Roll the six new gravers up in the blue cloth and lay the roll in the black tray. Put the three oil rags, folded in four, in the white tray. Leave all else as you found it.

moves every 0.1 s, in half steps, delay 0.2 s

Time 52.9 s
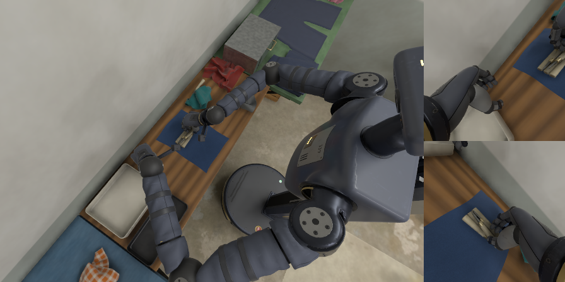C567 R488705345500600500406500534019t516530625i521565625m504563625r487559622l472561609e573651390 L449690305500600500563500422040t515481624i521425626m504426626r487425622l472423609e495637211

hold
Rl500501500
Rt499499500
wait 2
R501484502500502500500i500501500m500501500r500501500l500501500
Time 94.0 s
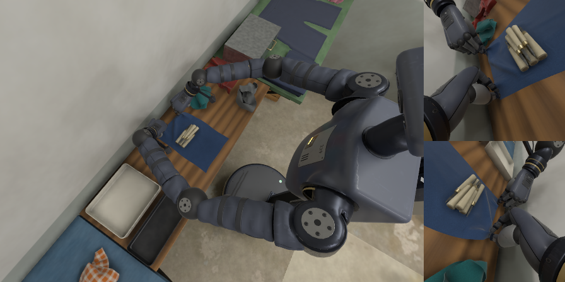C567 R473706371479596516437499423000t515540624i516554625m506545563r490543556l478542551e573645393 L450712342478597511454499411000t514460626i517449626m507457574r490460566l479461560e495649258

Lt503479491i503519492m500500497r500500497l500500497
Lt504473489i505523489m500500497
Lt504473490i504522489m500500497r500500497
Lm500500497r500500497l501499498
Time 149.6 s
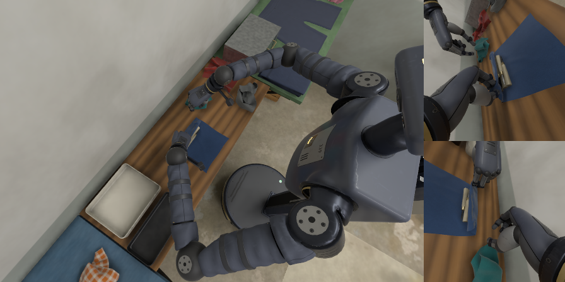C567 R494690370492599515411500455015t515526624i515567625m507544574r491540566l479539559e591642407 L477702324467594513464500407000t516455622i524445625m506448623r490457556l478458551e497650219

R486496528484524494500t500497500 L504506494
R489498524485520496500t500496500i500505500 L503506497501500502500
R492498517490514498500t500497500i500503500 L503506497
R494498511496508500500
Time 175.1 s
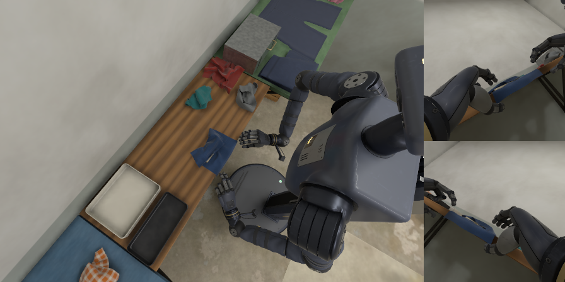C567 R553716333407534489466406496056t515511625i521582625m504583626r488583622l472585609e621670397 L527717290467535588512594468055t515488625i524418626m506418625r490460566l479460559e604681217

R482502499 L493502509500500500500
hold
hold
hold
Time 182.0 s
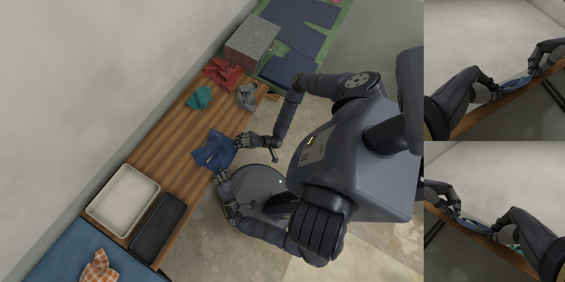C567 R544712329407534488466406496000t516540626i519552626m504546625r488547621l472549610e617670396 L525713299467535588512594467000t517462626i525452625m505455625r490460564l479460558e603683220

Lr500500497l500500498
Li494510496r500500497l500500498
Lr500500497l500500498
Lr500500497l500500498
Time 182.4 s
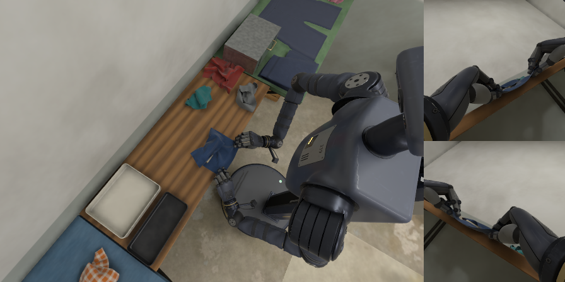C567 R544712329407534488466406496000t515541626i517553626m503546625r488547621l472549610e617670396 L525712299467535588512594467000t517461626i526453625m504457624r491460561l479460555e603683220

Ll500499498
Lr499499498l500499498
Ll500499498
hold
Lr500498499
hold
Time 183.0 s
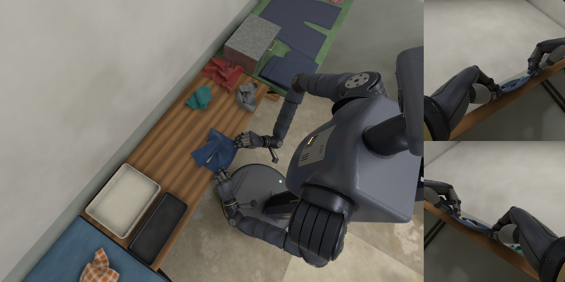C567 R544712329407534488466406496000t515541626i517553626m504546625r488547621l472549610e617670396 L525712299467535588512594467000t517461626i526452625m504457624r490458556l478459551e603683220

hold
Lr500499499
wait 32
R493498505
R496492506501500497500 L494492501497498499500e498496486
R498484505501500493500 L496484500495498498500e498492470
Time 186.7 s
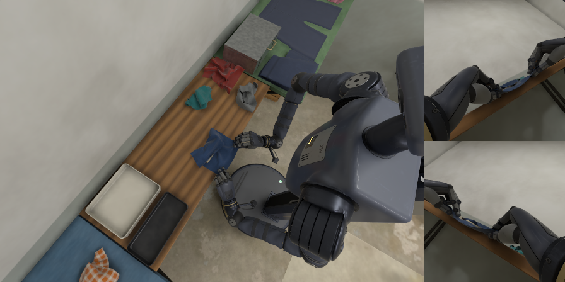C567 R544712329407534488466406496000t515541626i517553626m504546625r488547621l472549610e617670396 L525712299467535588512594467000t517461626i526452625m504457624r490457556l478459551e603683220

R498480505501502491500 L495480498493500499500m501506496e497490467
R503482501501500493500t502524491i503484494m501495498 L498482496492500497500t501478491i495509496m501504497e498488470
R504488498t501517494i503487495m501497498 Lt500484494i496507497m501502499e500492480
R502496499501500497500t500515495i502488496m501498499 L502496499t499486495i496506498m501501499
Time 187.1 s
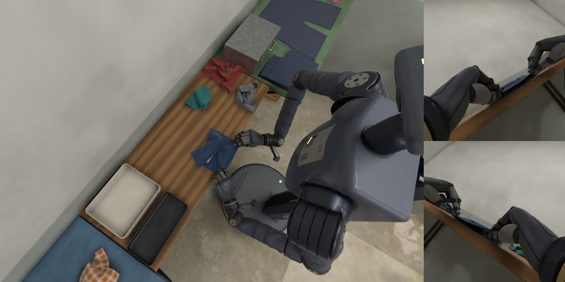C567 R544709330409540489461408495000t515541626i518553626m504546625r488547621l472549610e618667399 L524709299467540586514592462000t517460626i526452625m505457623r490457556l478459551e603680213

Rt499514495
hold
hold
hold
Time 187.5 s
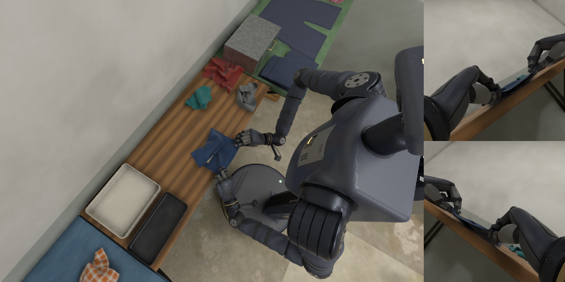C567 R544709330409541489459409495000t517541626i521552626m504546625r488547621l472549610e619667400 L524708299467541585515591462000t518460625i524451625m506456624r490457556l478459551e603680212

L501500497
L503502497
hold
L500500500
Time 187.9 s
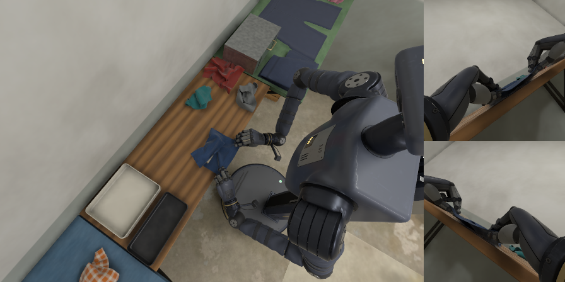C567 R544709330409541489460409495000t517541626i521552626m504546625r488547621l472549610e619667400 L525709298467540585515591462000t518460625i524451625m506456624r490457556l478459551e603680212

hold
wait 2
Le503500507
Le511502519
Le517504530
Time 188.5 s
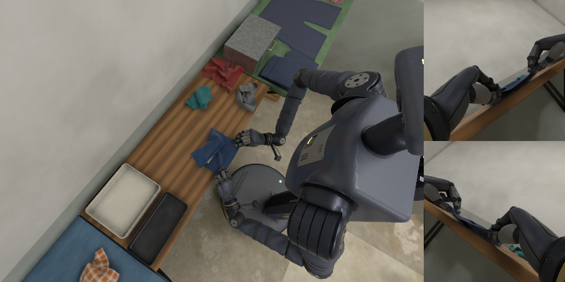C567 R544708330409541489460409495000t517541626i521552626m504546625r488547621l472549610e619667400 L525709298467540585515591462000t518460625i524451625m506456624r490457556l478459551e604680213

R499496503499500498500 L500496500497500499500e515502524
R497488503501502493500 L497488503492500497500e510494502
R494480502503502486500 L495480504485498496500
R491476504502502480500 L493474503482498493500
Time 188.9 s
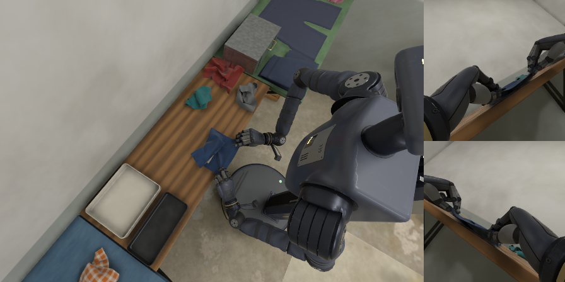C567 R544707330410543490457410495000t517541626i521552626m504546625r488547621l472549610e619666401 L525708299468543584516590460000t518460625i525450626m506456624r490457556l478459551e606680217

R489470505501502478500e501472523 L492470506479498492500
R490470507501504476500e499472522 L491470508477498492500
R487472506502504475500 L488472507477496492500t498484494i497509496m499503498
R485474506503502477500 L488474507479496492500t499482493i497510496m499504498
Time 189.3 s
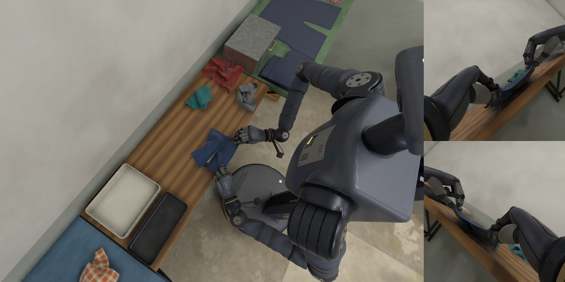C567 R542702331419558492442418495000t517541626i521552626m504546625r488547621l472549610e620660405 L523702300470558576521581446000t518460625i524450626m506456624r490457556l478459551e603677207

R486476508502502480500 L489476509481498491500t499480492i496511495m499505497e426488434
R486478508500502480500t499516495 L487476510483498492500t499478491i496512495m499506497e440496461
R484478509498500481500t499515495 L487476510483498492500t500475490i495513495m499507496e476512504
R485480511498500479500 L483478512483500490500e504530546
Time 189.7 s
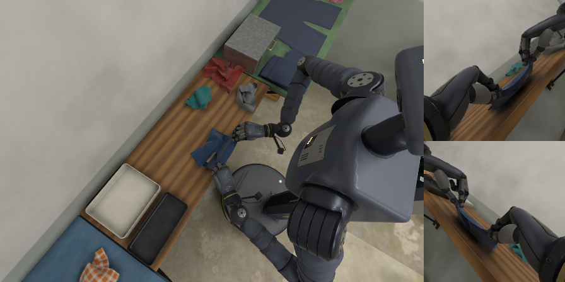C567 R538697333431572494428431495000t517541626i521552626m504546625r488547621l472549610e619655409 L520697302473572564528570434000t518460625i526451625m506457624r490457556l478459551e590675194

R483480512498500479500 L481482512481500486500t499482493i495509496m500503498e509538566
R480482513497500477500t499516494m500497498 L481484512481500486500t499483494i496510496e493538564
R479484511497500477500t500518493i499487495m500496498 L479484511481498486500e470532546
R479484511498500479500t500520493i499486495 L477484512481498486500e450528535
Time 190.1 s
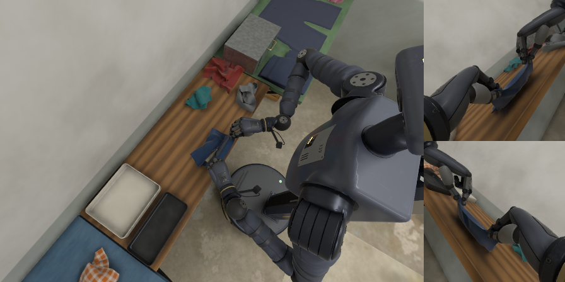C567 R535694335442581493419442496000t517541626i521552626m504546625r488547621l472549610e615648412 L517693304480581555533559426000t518459625i525449626m506457623r490457556l478459551e590683206

R479484511497502477500t500523491i498485494m500495497 L480486513482500488500t498482493m499504498
R478486514496502476500t500525490i497484493m501495497 L478488514481500486500t499480492i494513495m499505497
R474488515496502476500t500526489i497483493 L477488517480498485500t499478490i494514494m499506496
R473490518496502476500 L473488518478498485500t500477490m500506496
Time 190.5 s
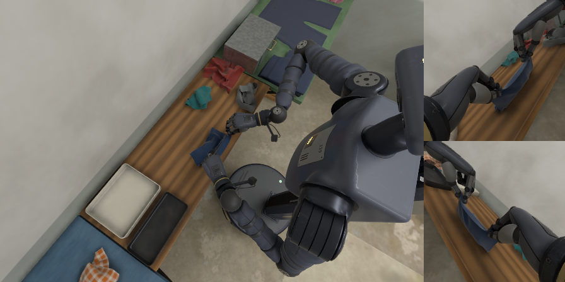C567 R531690338457590491410456498000t516542626i520552626m504545625r488547621l472549610e608640414 L512691306488590543539544419000t518458625i526449626m505457623r490457556l478459551e578689215

R471490519496502476500 L473488518478498485500i494514494e408512539
R472490516494502476500 L472490516480498485500e404502526
R475490513495502478500 L475492513484498487500e423498529
R482492510497502484500 L482494510487498490500
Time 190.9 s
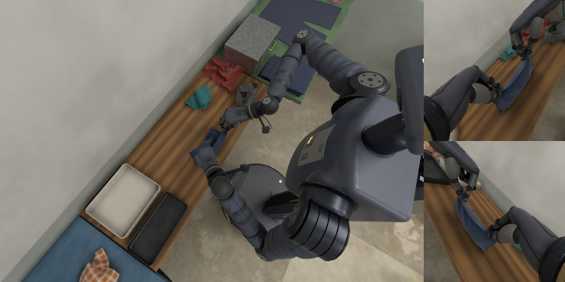C567 R525689341474596488404474500000t518542626i525551626m505545625r488547621l472549610e602630415 L506689310499596528545526415000t519458625i528450626m505460621r490457556l478459551e559692224

R491496508498502490500 L489496509492498492500
R496498506498502494500 L495496504497500497500
hold
hold
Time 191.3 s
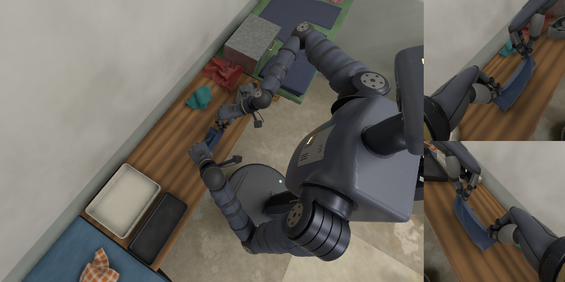C567 R523688343482597486402482502000t518542626i525552626m505545624r488547621l472549610e598626415 L504688311504598522548517414000t519457625i528450626m505461621r490457556l478459551e551692229

hold
hold
L500500500
hold
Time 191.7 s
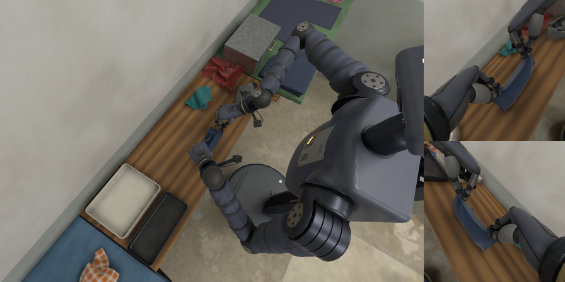C567 R523688343482597486402483502000t518542626i525552626m505545624r488547621l472549610e598625415 L504688311504598522547517414000t519457625i528450626m505461621r490457556l478459551e551692229

hold
hold
hold
hold
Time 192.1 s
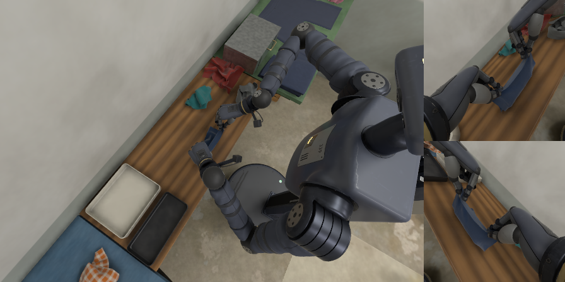C567 R523688343482597486402482502000t518542626i525552626m505545624r488547621l472549610e598626415 L504688311504598522547517414000t519457625i528450626m505461621r490457556l478459551e551692229

hold
hold
hold
hold
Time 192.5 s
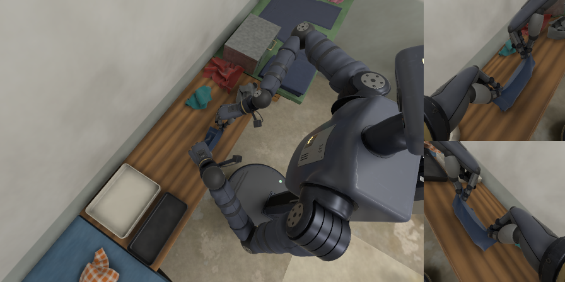C567 R523688343482597486402482502000t518542626i525552626m505545624r488547621l472549610e598626415 L504688311504598522547518414000t519457625i528450626m505461621r490457556l478459551e551692229

hold
hold
hold
hold
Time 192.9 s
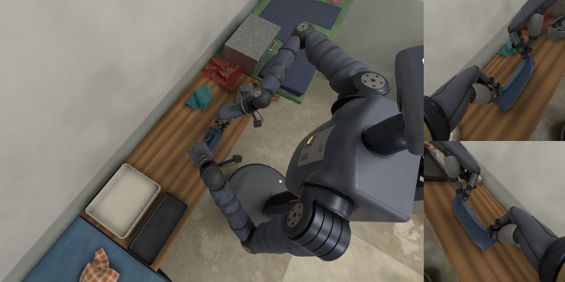C567 R523688343482597486402482502000t518542626i525552626m505545624r488547621l472549610e598626415 L504688311504598522547518414000t519457625i528450626m505461621r490457556l478459551e551692229

R493496503500500496500 L493496505497500497500
R484494509499500492500e484474498 L485494511495498493500
R475492513496502491500 L478492514492498492500
R473492514495502489500 L475492517492500491500t498480492i493512496m500501500
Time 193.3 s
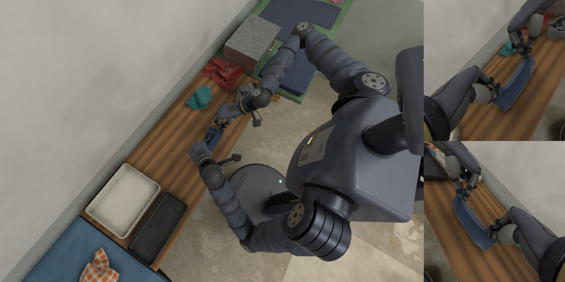C567 R521687344485598486401485503000t518542626i525552626m505545624r488547621l472549610e597623415 L502687312506598520548515414000t519457625i528450626m505461621r490457556l478459551e548691231

R475496513494500487500 L477494517492500491500t499478491i492513495m500502499
R478498514495500489500t498519493i495487495m500498499 L478498516492498491500t498485494i494510496m501499501
R480502513498502490500t498513495i496490496m499499499 L480502513492498492500t498489496i496509497m501498502
R480506513498502490500 L480506513493498494500m500499501
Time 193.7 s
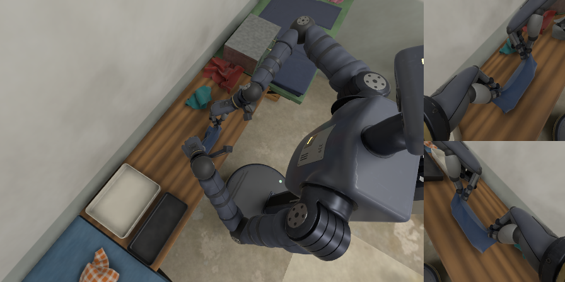C567 R516686346494598482400494504000t518542626i524552626m505545625r488547621l472549610e593618414 L497686316513598514550505413000t518457625i526448626m505459622r490457556l478459551e539689238

R480512513496502491500 L480512513493498494500
R480514513496502491500t499516495i497488496e482488493 L480514513493498494500e473488507
R479514511498500490500t499514496i497490497 L481514512493500494500e467486499
R481514511499500492500t499516495i497489496 L481516511493500494500t498487495i495510496m501500500e472486501
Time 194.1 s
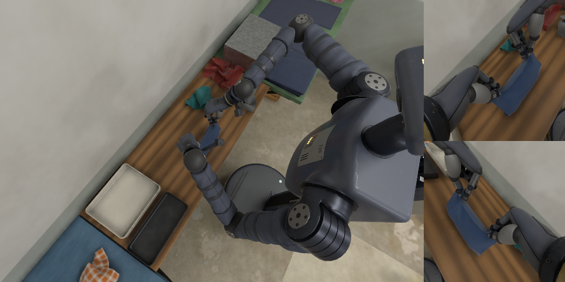C567 R512689349501598480400502505000t517542625i523552626m504545624r488547621l472549610e589616413 L493689319518598508551498414000t519457625i527449626m505459622r490457556l478459551e534687242

R482514510499500492500t499513496i498489496 L482516510493498494500t498485494i494511496m500501500e479488507
R483516512498502490500i499488496 L484516509493498494500t497489496i495509497m500499501
R485518511498500490500 L485518511493500494500
R485520511499500492500t500514495 L485518511493500494500i496510496
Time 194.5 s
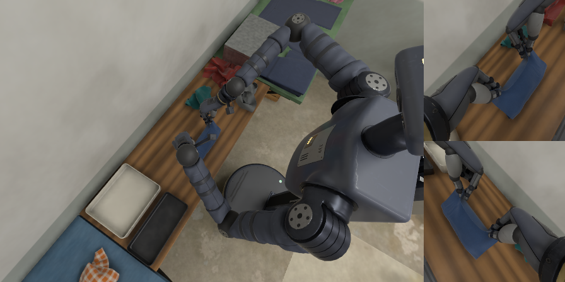C567 R507692351508597478401509506000t516543626i522553626m503546624r488547621l472549610e585614411 L489692321523597503551491415000t518457625i526448626m506459622r490457556l478459551e529685243

R484520509499500492500t499513496 L486520508491500495500
R488522507498500490500 L488522507491500495500t498489496
R490522507498500490500 L490524507493500494500
R492522506499500492500 L491524504493500494500
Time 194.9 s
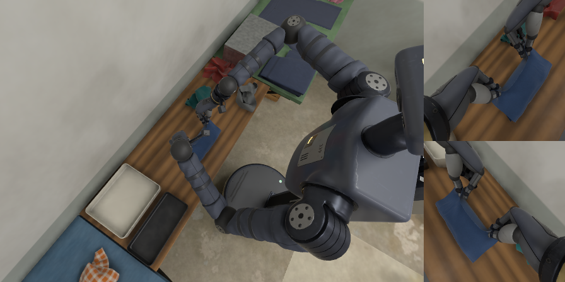C567 R504697353515596477402517505000t517543626i522553626m503546624r488547621l472549610e581615408 L486697323527596497551483415000t518458625i525448626m505459622r490457556l478459551e526683246

R495526504501500491500t499513495 L493524503491500495500
R496530502500500489500t499514495 L497526503489500496500t498487495i497511496m500499500
R496530502500502489500t500516494i498486495m501497499 L497530503491500495500t499485494i496512496m500501500
R496528502500502489500t500519493i497485495e480510485 L496530502491500495500t499482493i495512495m500501499
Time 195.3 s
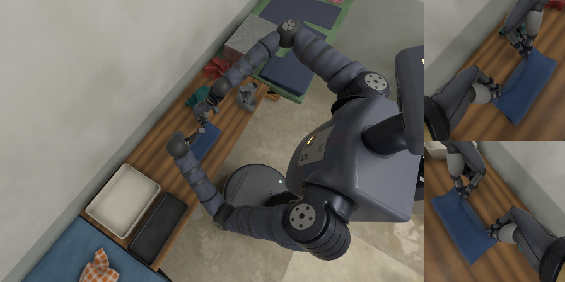C567 R503703354522594476403524505000t517543626i522553626m503546624r488547621l472549610e577618406 L485703323532594491550475417000t518458625i526449626m505459622r490457556l478459551e524682249

R497524503501500491500t499513495i497489496m501498499e484506487 L498522501492500497500t498485494i495511496
R498516501 L498516501t498489496i496510496m500499500e492496497
R501508502501500497500t500515494i499487495 L499510498497500499500m500499501e492496492
Rt499513496i499488496 L499502498
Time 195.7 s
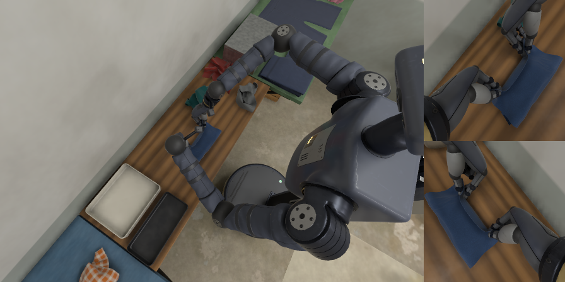C567 R503708354528593476405530505000t517543625i521553627m504546625r488547621l472549610e574620403 L485708324534593486549470418000t519457625i526448626m505459622r490457556l478459551e523681250

Rt499516495i499487495 Lt498486495i496511496m500501500
Rt499518494i498486495m500497499 Lt498484493i495512495m500501499
Rt500520492i497484494m500496498 Lt499481492i495513495m500502498
Rt499517493i497485494 Lt498484493i495512495m500501499
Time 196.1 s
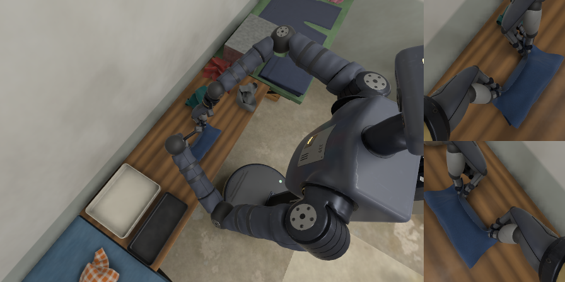C567 R503708354529593476405531505000t517543626i523554627m504547625r488547621l472549610e574620403 L484708324535593485549469418000t519457625i526448626m505459622r490457556l478459551e523681250

Rt499515494i498487495m500497498 Lt498486495i495512496m500501500
Rt500518494i499486495 Lt498484494i494512495m499502499
Rt500521492i498485494m501497498 Lt498482493i494514495m499503499
Rt500522492i498483494m501496498 Lt499480491i494515494m499504498
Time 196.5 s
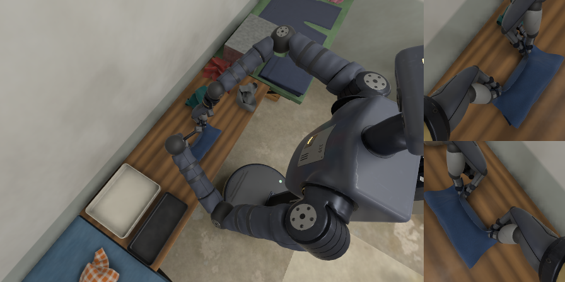C567 R503708354529593476405531505000t517543625i522553627m504546625r488547621l472549610e574620403 L484708324535593485549469418000t519457625i526447626m506458622r490457556l478459551e523681250

Rt501524490i498482493m501495497 Lt499479490i494516493
Rt500525489 Lt500478490m500504497
Rt499521492i495485494m500496498 Lt499482493i497516494m499502499
Rt498514495i494490496m500499500 Lt498487495i501514495m500500501
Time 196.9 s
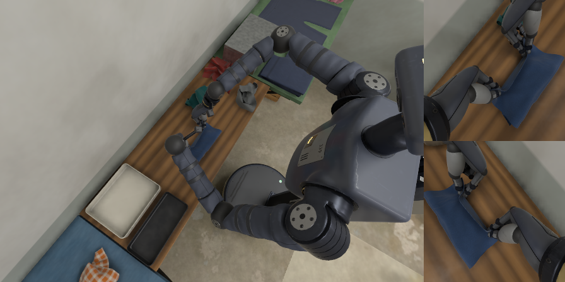C567 R503708354529593476405531505000t518544625i527551626m504544624r488547621l472549610e574620403 L484708324535593485549469418000t518457624i520446627m505460622r490457556l478459551e523681249

Rt498513495 Lt498490497i501513496m501498502l500499500
Lt497489496
hold
Lt497489496m500499500
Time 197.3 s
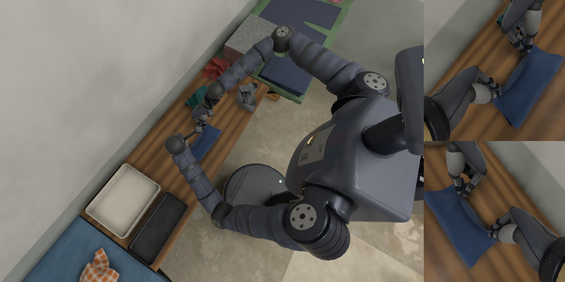C567 R503708354529593476405531505000t516543625i523552626m504544624r488547621l472549610e574620403 L484708324535593485549469418000t519458625i526447626m505459623r490457556l478458551e523681249

hold
hold
hold
hold
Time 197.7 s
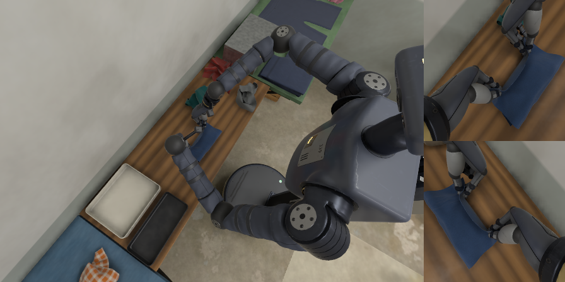C567 R503708354529593476405531505000t516543625i523552626m504544624r488547621l472549610e574620403 L484708324535593485549469418000t519457625i526447627m505459622r490457556l478458551e523681249

R500500500501500502500 L500500500503500501500i496511496
R498500501500500504500t499510497i498492498m500502501r500501500l500501500 L498500501503500503500t497492497i497508497m501496501r500501502l501501502
R496500502500500504500t499499498i498501499m500510501r500507500l500507500 L498500501503500503500t496502499i499498500m501488503r500502506
R497500503502500506500t499499499i498500499m500508501r500506500l500505500 L496500502503500503500i498501499r500503507l501503507
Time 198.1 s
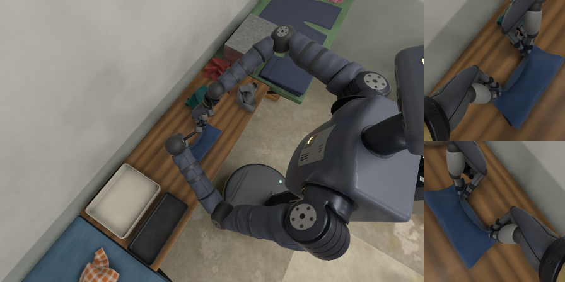C567 R503708354527593476405529505000t516543625i523552626m504544624r488547621l472549610e574620403 L484708324534593487549471418000t519457625i526447627m505458622r490457556l478458551e523681249

R497500503502500506500t498489499i499510500m500514501r500511501l500509500 L496500502504500505500t495511500i499493499m500483503r500501507l500502504
R496500502502498506500t499494500i499503499m500509502r500504500l500504500 L496500502504502505500t495507500i498498498
R498500501t499489500i499509499m500512501r500508500l500506499 L498502501503502503500t497511500i499491499m500487501r500500502l500500502
R498500501501500502500t500494500i500504499m500507500r500506500l501506500 L498500501t500506500i499495500m500494500r500500502l501501502
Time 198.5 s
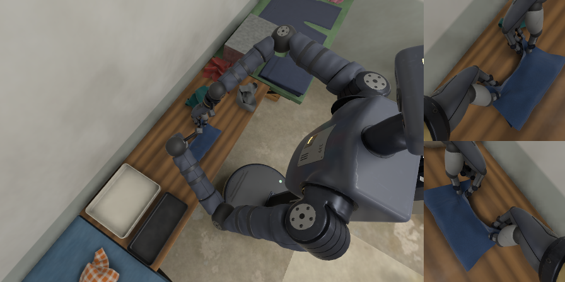C567 R502708355524595478403525505007t515536624i521559626m504557625r488557622l472558610e575620403 L483708324531595489549474417007t515464624i524442625m506442625r490460564l478461557e524682248

Rt500496500m500504500r500506500l500507500 L498500501501500502500t501504500l500500502
Lt501500500i500499500m500501500l500500502
Rm500499500
R502500499
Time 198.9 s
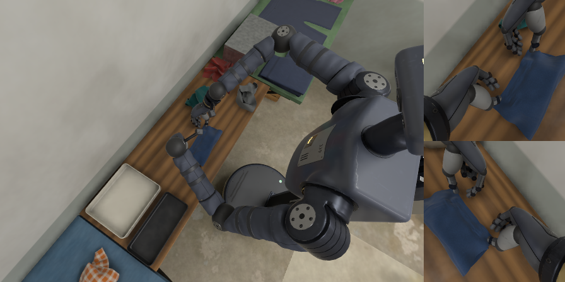C567 R501708355523595478403525505018t515531624i521563625m504564625r488563622l472565609e575620403 L483709324530595490549476416018t515470624i523438625m506436625r490460566l478461559e524682248

hold
hold
R493502505504500509500t500499500i500501500m500501500r500501500l500501500 L494500502507500506500t500501500i500499500m500499500
R487504510505500517500t500498500i500502500m500502500r500502500l500502500 L487502506512500512500t500502500i500498500m500498500
R484506513507498521500 L482504508513500516500
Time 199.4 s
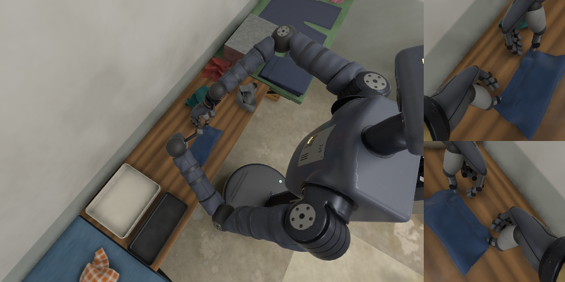C567 R501709355520596479403522506018t515530624i521563625m504563625r488564622l472566609e575621404 L482709325528596492550478416017t515469624i523437625m506437625r490460566l478461560e524682247

R480504515509498522500t500498500i500502500m500502500r500502500l500502500 L478506509516500517500t500503500i500497500m500498500
R482502514509500520500m500502500 L478502509514500518500t500502500
R484496513507500517500t500497500i500503500m500503500r500503500l500503500 L480498509511500515500t500503500i500497500m500497500
R484484513506500513500 L480488509509500511500
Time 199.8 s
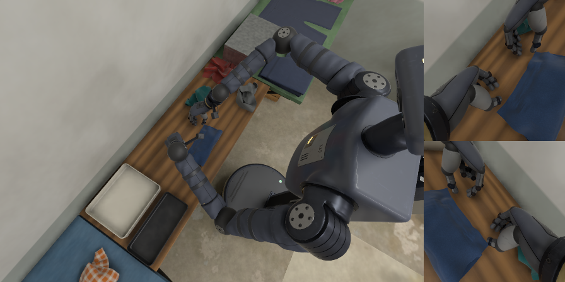C567 R496710359505599485400506506023t515528624i521566625m504565625r488566622l472568609e578624405 L477710327516599502552494415023t515472624i523434625m506435625r490460566l478461560e527684244

R486472513507500510500t500496500i500503500m500503500r500504500l500504500 L482480508508496509500t500504500i500497500m500496500
R491466510506500508500r500502500e505482507 L485472506506494508500
R499464507503500507500t500497500i500503500m500503500r500502500l501503500 L493470503502494506500t500504500i500496500m500496500
R508462508502500506500 L502470499502494506500t500503500i500496500m500497500
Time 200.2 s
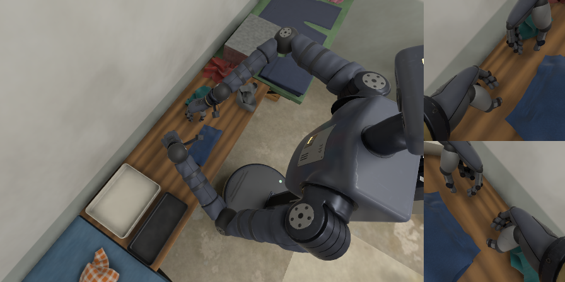C567 R493704362497599489400497505030t515524624i521569625m504569625r488570622l472572609e580623406 L473706329508599508554503416030t515476624i523431625m506431625r490460566l478461560e527684244

R515462511502498506500t500498500i500502500m500502500r500502500l500502500 L508472499501492506500t500504500i500496500m500496500
R523462514502498506500 L514470498500490504500t501504500i500496500m500496500
R529462518502498506500t501498500i500502500m500502500r500503500l500502500 L517468499500488504500t501504500i500496500m500496500
R533462521502498506500r500502500 L520470496500488504500t500505500i500496500m500496500
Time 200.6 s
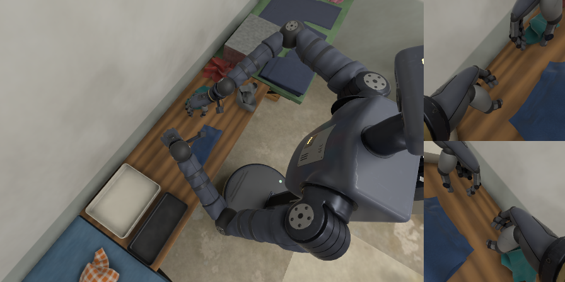C567 R496696364492599491400493505034t514522624i521571625m504571625r487572622l472574609e585619410 L474699329503600509559506419039t515480624i523426625m506426625r490460566l478461560e527684244

R535464522502498506500t500498500i500502500m500502500r500502500l500502500 L522472495498488505500i500497500m500497500
R538466523502498504500e545474520 L523476497498488505500t500505500i500496500m500495500
R538468523502498504500t500498500i500502500m500502500r500502500l500502500 L523480497500488504500
R538474523502498506500t500498500 L525486498500488504500t500505500i500495500m500495500
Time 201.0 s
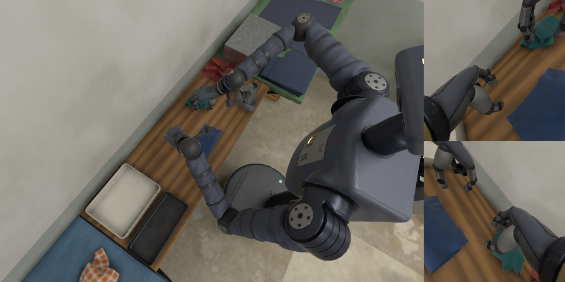C567 R503688369488599493401488503038t515520624i521573625m504573625r487574622l472576609e595614416 L478693328498600509566508425048t515485624i523422625m506421625r490460566l478461560e530685245

R539478525502500506500t500497500i500502500m500502500r500502500l500502500 L527492497500490504500m500497500e507510497
R543480529503500507500t500498500m500502500 L532492497500488504500t500505500i500495500m500495500e507510495
R548482530503500507500t500498500i500502500m500502500r500502500l500502500 L534492498500486504500t500503500m500497500e508506494
R550482531506500508500 L540492502502486504500t500506500i500495500m500495500e512504497
